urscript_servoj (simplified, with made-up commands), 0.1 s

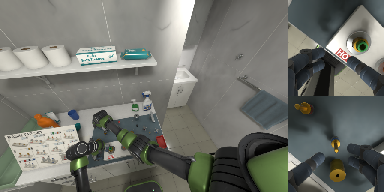R joints -43 41 52 10 -56 163, 573 251 1017, -2 -4 -100, -54 -84 4, 36, tips 0 -27 146, 12 26 146, -12 26 147. L joints 13 -16 130 37 -95 121, 380 227 1031, 0 0 -100, 57 -82 0, 35, tips 0 27 146, 12 -26 146, -12 -25 147. Torso joints 781. Base. Camera 115 -13 1792, 71 -14 -69, -19 -98 0
right: servoj([-0.7427, 0.7182, 0.9004, 0.1809, -0.9820, 2.8378])
right: rq_move(183)
right: set_thumb([0.000, -0.027, 0.146])
right: set_index([0.012, 0.026, 0.146])
right: set_middle([-0.012, 0.026, 0.147])
left: servoj([0.2355, -0.2727, 2.2605, 0.6410, -1.6655, 2.1108])
left: rq_move(184)
left: set_thumb([0.000, 0.027, 0.146])
left: set_index([0.012, -0.026, 0.146])
left: set_middle([-0.012, -0.025, 0.147])
set_torso([0.781])
set_base([0.000, 0.000, 0.0000])

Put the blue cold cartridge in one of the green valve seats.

right: servoj([-0.7431, 0.7254, 0.8788, 0.1840, -0.9590, 2.8332])
right: rq_move(184)
right: set_thumb([0.000, -0.026, 0.146])
left: servoj([0.2347, -0.2736, 2.2616, 0.6412, -1.6652, 2.1115])
set_base([0.000, 0.000, -0.0001])
